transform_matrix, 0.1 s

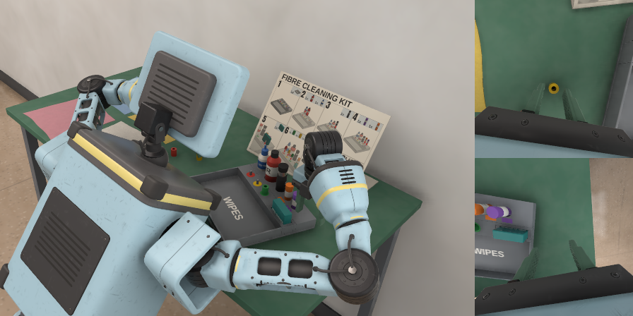R 407 -319 131, 0 0 -100, 0 -100 0, 59. L 482 196 39, 31 -13 -94, -37 -93 0, 36. Base. Camera -420 -804 920, 61 56 -56, 70 -71 6
right matrix: 1.000 0.000 0.001 0.407 0.000 -1.000 0.004 -0.319 0.001 -0.004 -1.000 0.131; gripper: 0.059
left matrix: 0.874 -0.371 0.313 0.482 -0.349 -0.929 -0.125 0.196 0.337 0.000 -0.941 0.039; gripper: 0.036
base: 0.000 0.000 0.000

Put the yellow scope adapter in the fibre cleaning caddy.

right matrix: 1.000 -0.001 0.001 0.408 -0.001 -1.000 0.005 -0.320 0.001 -0.005 -1.000 0.131
left matrix: 0.874 -0.371 0.314 0.486 -0.349 -0.929 -0.126 0.194 0.338 0.000 -0.941 0.029
